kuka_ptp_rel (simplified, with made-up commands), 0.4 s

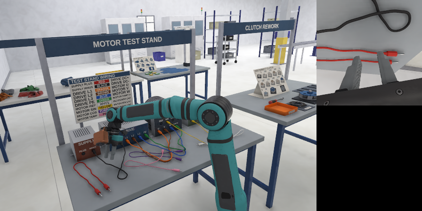R joints -29 6 100 26 77 -100, 578 390 100, -22 36 -91, -84 -54 -1, 29. Base. Camera -438 643 735, 82 -46 -33, -51 -86 -5

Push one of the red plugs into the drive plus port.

PTP_REL {A1 -4.43, A2 1.82, A3 -2.36, A4 -3.80, A5 7.31, A6 -16.26}
